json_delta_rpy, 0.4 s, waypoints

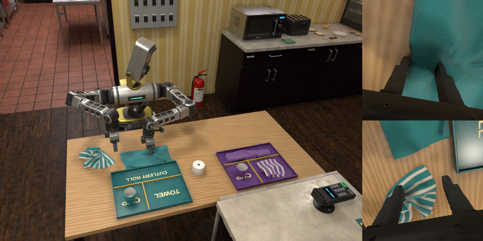R 486 -189 147, -7 0 -100, 100 0 -7, 58. L 432 10 15, 0 0 -100, 100 0 0, 39. Base. Camera 1707 -229 1178, -77 26 -58, 29 95 4

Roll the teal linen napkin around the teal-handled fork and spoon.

{"left": {"position": {"x": 0.2, "y": -0.1, "z": -0.1}, "rotation": {"roll": 0.1, "pitch": 0.0, "yaw": 0.0}, "grip": 0.30}}
